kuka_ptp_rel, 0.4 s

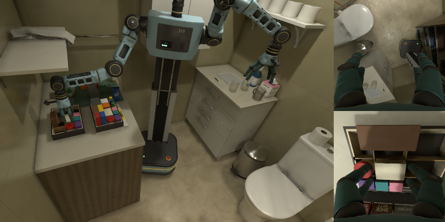R joints 29 15 64 60 -16 -87 90, 367 -588 83, 5 3 -100, -89 -46 -6, 78, tips 18 -47 131, 19 47 131, -19 47 131, -19 -47 131. L joints 147 -14 119 115 -141 -65 16, 326 464 461, 0 0 -100, 0 -100 0, 112, tips 19 66 131, 19 -66 131, -19 -66 131, -19 66 131. Torso joints 921. Base. Camera 1164 -81 863, -77 8 -64, 0 99 13

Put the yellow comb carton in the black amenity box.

R: PTP_REL {A1 -2.37, A2 5.63, A3 -2.34, A4 0.56, A5 4.17, A6 -8.29, A7 -18.43}
R: GRIP(76.4)
R: SET_thumb({thumb_x 0.4, thumb_y 1.0, thumb_z 0.1})
R: SET_ring({ring_x 0.0, ring_y 1.6, ring_z 0.1})
L: PTP_REL {A1 0.08, A2 -0.15, A3 0.00, A4 0.13, A5 0.00, A6 -0.01, A7 0.00}
